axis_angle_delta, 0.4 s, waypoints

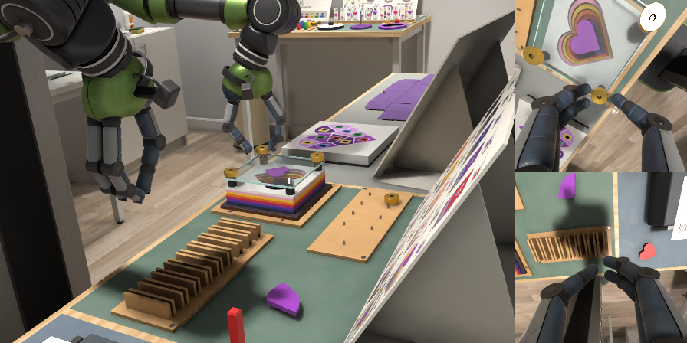R 406 -176 172, 0 0 -100, -1 -100 0, 7, tips 0 -13 145, 12 11 146, -12 11 146. L 340 228 84, 11 3 -99, -90 -42 -12, 30, tips 0 24 145, 12 -23 147, -12 -22 146. Base. Camera 850 -637 414, -48 80 -36, 87 49 -8

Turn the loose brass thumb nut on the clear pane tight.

right position: 0.1 0.0 0.0; gripper: 0.7; thumb: 0.0 0.0 0.0; index: 0.0 -0.1 0.0; middle: 0.0 -0.1 0.0
left position: 0.3 -0.1 0.1; rotation: -0.07 0.07 1.00 61.1; gripper: 3.0; thumb: 0.0 0.0 0.0; index: 0.0 0.0 0.0; middle: 0.0 0.0 0.0
base: 0.0 0.0 0.0
